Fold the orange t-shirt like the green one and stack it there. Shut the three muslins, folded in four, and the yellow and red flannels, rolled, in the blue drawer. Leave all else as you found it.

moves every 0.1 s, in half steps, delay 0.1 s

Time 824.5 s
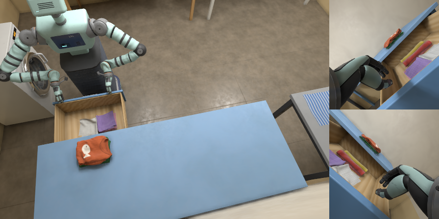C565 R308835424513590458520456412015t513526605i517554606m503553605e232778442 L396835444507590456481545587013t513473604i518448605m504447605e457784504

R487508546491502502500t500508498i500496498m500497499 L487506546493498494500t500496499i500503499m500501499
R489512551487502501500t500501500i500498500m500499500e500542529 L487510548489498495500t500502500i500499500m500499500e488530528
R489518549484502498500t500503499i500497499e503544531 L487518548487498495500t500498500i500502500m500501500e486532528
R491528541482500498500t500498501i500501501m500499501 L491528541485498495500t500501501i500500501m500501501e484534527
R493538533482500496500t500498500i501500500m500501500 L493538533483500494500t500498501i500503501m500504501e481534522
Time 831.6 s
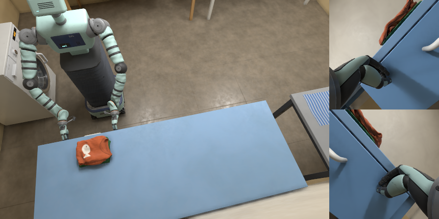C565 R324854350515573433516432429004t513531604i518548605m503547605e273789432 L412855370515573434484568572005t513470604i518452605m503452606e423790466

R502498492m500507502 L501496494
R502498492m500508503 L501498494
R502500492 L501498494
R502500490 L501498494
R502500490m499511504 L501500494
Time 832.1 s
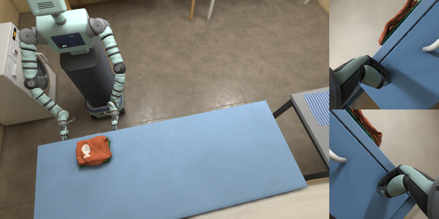C565 R325854349515573433516431429003t513531604i518548605m504545604e275789432 L412854368515573434484568571004t513470604i518452605m503454604e421790466

R500500500m499512505 L500500500m500496501
Rm499513505
R500500498m499512504 Lm500495501
Rm500512504 Lm500495502
Lm500494502
Rm500512504
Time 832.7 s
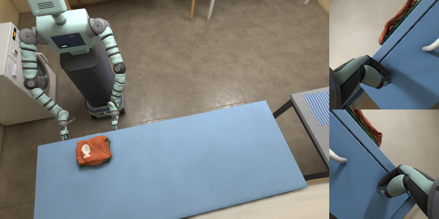C565 R325854349515573433516432429004t513531604i518548605m503547605e274789432 L412855368515573434484568571004t513470604i518452605m503454604e422790466

R498500500i500501500m500513503 L499496504m500494502
R497502505 L498496510498502500500m500493502
R495500515502500498500 L497496522m500494502
R491496529 L494496534m500497501
R490492545502498500500t500493500i500506500m500511500 L489492547502500500500t500507500i500493500m500496499
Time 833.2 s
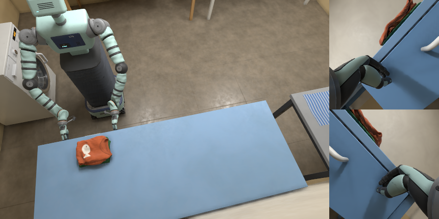C565 R324855352515574434516432428010t513531604i518549605m503558608e270789432 L411855372515573433484568571008t513470604i518452605m503447606e426790468

R487490557504498501500t500488500i500511500m500505498 L487490557t500512500i500487500m500492499
R483488566506500501500t500483500i500516500m500507497e450490503 L485488566504500501500t500517500i500483500m500487499e541492526
R482486572506500501500t500481500i500518500m500509498e450486505 L484486570508500502500t500519500i500481500m500484500
R483482574508500502500t500481500i500519500m500513499e449488509 L485484575510500502500t500519500i500481500m500483500
R483480574510500502500t500481500i500519500m500516500e450490511 L485480575508500502500t500519500i500482500m500482500
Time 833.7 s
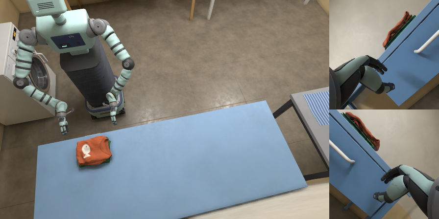C565 R319852370514577438517436425048t513510604i518570605m503571605e255786434 L407852391514577437483564575048t513491604i518429605m503430605e439787477

R483480574510500502500t500484500i500517500m500518500e455490510 L484478572508500502500t500516500i500482499m500481500
R484480570508500502500t500485499i500511499m500514500e460490512 L484480570510500502500t500514499i500487499m500486500
R485480564508500502500i500507499e465490511 L485480564510500502500
R487478557510500502500 L487480557508500502500
R489482551510500502500 L489482549508500502500
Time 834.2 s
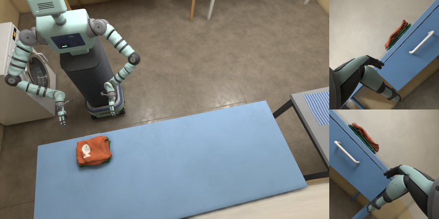C565 R315847389513583445518444419080t513490603i518588604m503589606e243783437 L403847409513582444482558580081t513510603i518412605m503411606e448785485

R490482543508500502500i500501500 L490484543508500502500
R492484535506500501500 L492486535506500501500
R494486527504500501500 L494486527506500501500
R496490520504500501500 L496490520e506490501
R497494512 L497492514502500500500
